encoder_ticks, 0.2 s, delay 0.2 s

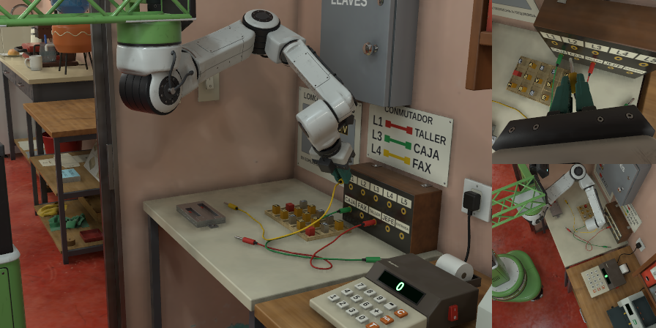R joints -18 108 112 117 -60 -84 55, 786 -147 179, 62 23 -75, 34 -94 0, 12. Torso joints 425. Base. Camera -307 -1335 664, 54 80 -27, 83 -56 0
1843,3281,3322,3381,1361,1093,2673,12,425,0,0,2048

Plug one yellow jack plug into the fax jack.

1793,3232,3398,3390,1519,1236,2764,0,426,0,0,2048
